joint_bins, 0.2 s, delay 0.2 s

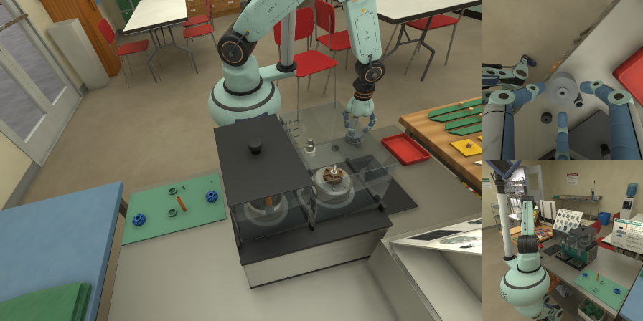R joints -57 43 114 -21 20 65, 212 380 775, 1 0 -100, 98 21 1, 62, tips 0 -39 146, 34 20 147, -34 19 146. Torso joints 269. Base. Camera 868 -132 1418, -71 5 -70, 21 97 -15

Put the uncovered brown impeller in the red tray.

140 105 131 140 145 103 115 128 128 128 128 128 128 128 128 128 128 128 128 128
